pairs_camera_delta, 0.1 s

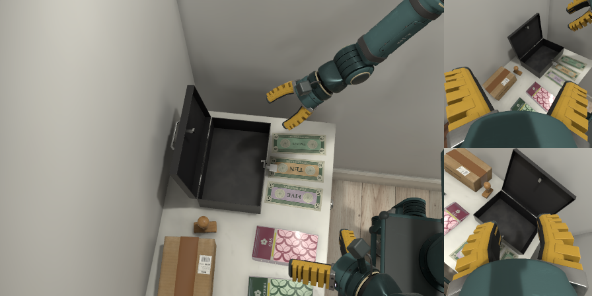R 137 -87 1196, -74 46 49, -53 -85 0, 49. L 171 184 931, -58 -39 71, 81 -34 48, 87. Camera 1365, -7 -42 -91

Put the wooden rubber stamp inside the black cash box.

R: position x=-26 y=+42 z=+17 rotation rx=+4.5 ry=+1.4 rz=-4.9 grip=-1 | L: position x=+0 y=+0 z=+0 rotation rx=+0.0 ry=+0.0 rz=+0.0 grip=+1
